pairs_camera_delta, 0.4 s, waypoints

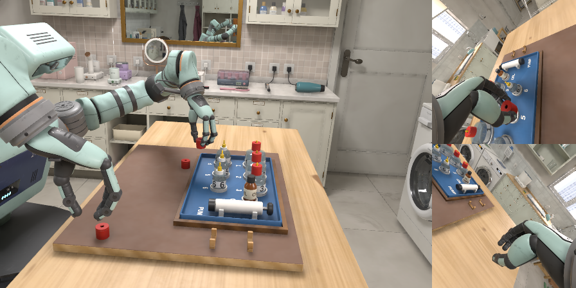R -164 83 465, -4 94 33, 100 1 8, 17, tips 12 25 104, 18 54 105, 3 54 105. L -39 -9 923, -5 94 33, -69 -27 67, 18, tips 12 -21 104, 18 -52 105, 3 -52 105. Base. Camera 425, 4 -94 -33

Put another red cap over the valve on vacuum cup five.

R: position x=+0 y=+0 z=+0 thumb thumb_x=+0 thumb_y=+0 thumb_z=+0 index index_x=+0 index_y=+0 index_z=+0 middle middle_x=+0 middle_y=+0 middle_z=+0 | L: position x=+57 y=+1 z=+5 rotation rx=+0.6 ry=-6.6 rz=-3.1 grip=-15 thumb thumb_x=+2 thumb_y=-12 thumb_z=-3 index index_x=-1 index_y=+9 index_z=-3 middle middle_x=+0 middle_y=+3 middle_z=-1 | base forward=+0 left=+0 turn_left=+0.0
